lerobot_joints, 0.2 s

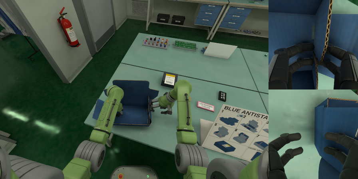R joints 6 -20 68 57 73 -135 -39, 475 -147 927, 1 38 -93, 1 93 38, 48, tips 19 -32 130, 18 32 131, -18 32 130, -18 -32 130. L joints -13 -10 51 57 35 -124 -36, 488 139 846, 1 14 -99, 1 99 14, 0, tips 18 10 130, 18 -5 129, -18 -6 128, -18 9 130. Torso joints 770. Base. Head 0 52. Camera 106 -1 1610, 62 0 -78, 0 -100 0
{"right_j1.pos": 6.3, "right_j2.pos": -20.0, "right_j3.pos": 68.4, "right_j4.pos": 57.0, "right_j5.pos": 73.5, "right_j6.pos": -135.2, "right_j7.pos": -38.6, "right_grip.pos": 38, "right_thumb_x.pos": 18.7, "right_thumb_y.pos": -32.4, "right_thumb_z.pos": 130.5, "right_index_x.pos": 18.4, "right_index_y.pos": 31.7, "right_index_z.pos": 130.7, "right_middle_x.pos": -18.4, "right_middle_y.pos": 32.0, "right_middle_z.pos": 130.5, "right_ring_x.pos": -18.4, "right_ring_y.pos": -31.9, "right_ring_z.pos": 130.5, "left_j1.pos": -12.8, "left_j2.pos": -9.7, "left_j3.pos": 50.7, "left_j4.pos": 57.2, "left_j5.pos": 35.2, "left_j6.pos": -123.5, "left_j7.pos": -36.2, "left_grip.pos": 0, "left_thumb_x.pos": 18.3, "left_thumb_y.pos": 10.0, "left_thumb_z.pos": 129.6, "left_index_x.pos": 18.4, "left_index_y.pos": -5.0, "left_index_z.pos": 129.4, "left_middle_x.pos": -18.4, "left_middle_y.pos": -6.0, "left_middle_z.pos": 127.5, "left_ring_x.pos": -18.4, "left_ring_y.pos": 9.0, "left_ring_z.pos": 129.6, "t1.pos": 769.8, "forward.pos": 0.0, "left.pos": 0.0, "turn_left.pos": 0.0, "pan.pos": 0.1, "tilt.pos": 51.7}

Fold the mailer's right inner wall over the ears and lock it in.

{"right_j1.pos": 6.2, "right_j2.pos": -19.7, "right_j3.pos": 68.5, "right_j4.pos": 56.8, "right_j5.pos": 73.4, "right_j6.pos": -135.3, "right_j7.pos": -38.5, "right_grip.pos": 38, "right_thumb_x.pos": 18.7, "right_thumb_y.pos": -32.5, "right_thumb_z.pos": 130.5, "right_index_x.pos": 18.4, "right_index_y.pos": 31.8, "right_index_z.pos": 130.6, "right_middle_x.pos": -18.4, "right_middle_y.pos": 32.4, "right_middle_z.pos": 130.5, "right_ring_x.pos": -18.4, "right_ring_y.pos": -32.3, "right_ring_z.pos": 130.4, "left_j1.pos": -12.8, "left_j2.pos": -8.0, "left_j3.pos": 47.7, "left_j4.pos": 55.8, "left_j5.pos": 33.0, "left_j6.pos": -120.1, "left_j7.pos": -37.8, "left_grip.pos": 0, "left_thumb_x.pos": 18.5, "left_thumb_y.pos": 4.0, "left_thumb_z.pos": 126.5, "left_index_x.pos": 18.4, "left_index_y.pos": 4.0, "left_index_z.pos": 124.2, "left_middle_x.pos": -18.4, "left_middle_y.pos": 3.0, "left_middle_z.pos": 124.5, "left_ring_x.pos": -18.4, "left_ring_y.pos": -3.0, "left_ring_z.pos": 124.6, "t1.pos": 769.2, "forward.pos": -0.2, "left.pos": 0.0, "turn_left.pos": 0.0, "pan.pos": 0.2, "tilt.pos": 51.7}
